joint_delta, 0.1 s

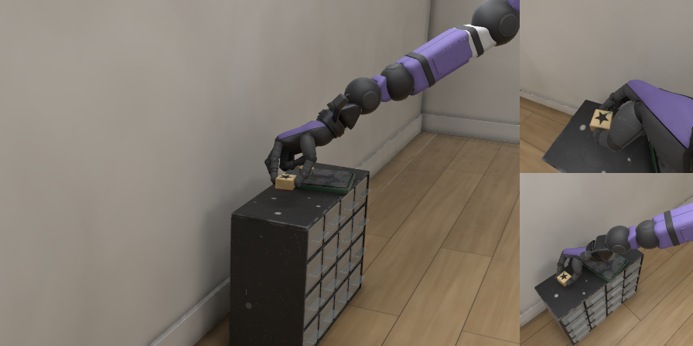R joints -43 22 49 2 -20 53, 451 459 355, -3 61 -79, 100 4 0, 32, tips 15 19 122, 24 66 123, 7 67 123, -8 28 67, -17 30 58. Torso joints 22. Camera -88 1806 831, 38 -87 -31, -91 -41 3

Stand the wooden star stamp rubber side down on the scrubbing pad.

R478461562548476518485t501512497i499494499m500494498r500500497l500501499
